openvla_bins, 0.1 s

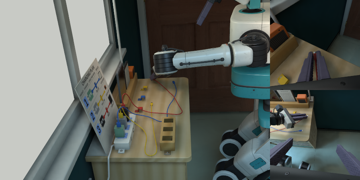R 335 -355 1622, -43 83 35, 18 -30 94, 128. L 98 -68 1666, -35 30 89, 84 -31 44, 10. Camera 709, -10 -89 -44

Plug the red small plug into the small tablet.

128 128 128 128 128 128 255 126 122 118 117 134 142 0
